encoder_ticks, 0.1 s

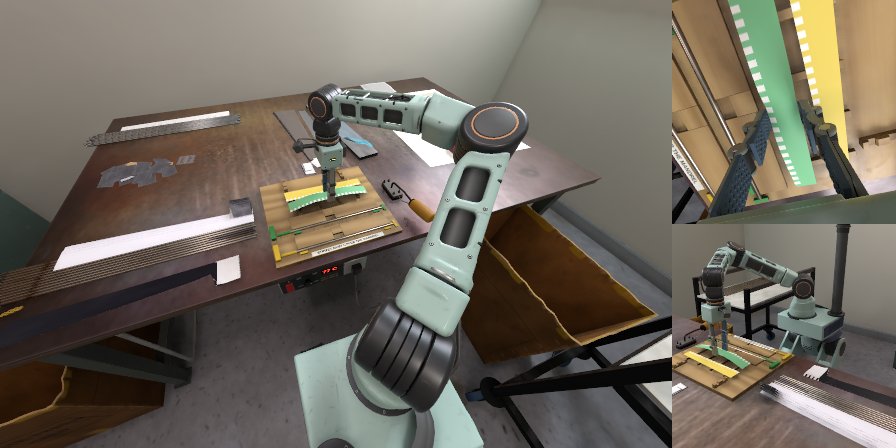R joints 54 64 86 96 -64 84 129, 540 -41 865, 0 0 -100, 100 1 0, 39. Torso joints 236. Base. Head -18 50. Camera -7 111 1368, 61 -20 -77, -31 -95 0
2659,2777,3028,3135,1314,3003,3514,39,236,0,0,2048,1843,2616

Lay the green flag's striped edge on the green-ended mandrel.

2709,2751,3067,3197,1339,3007,3534,39,236,0,0,2048,1843,2616
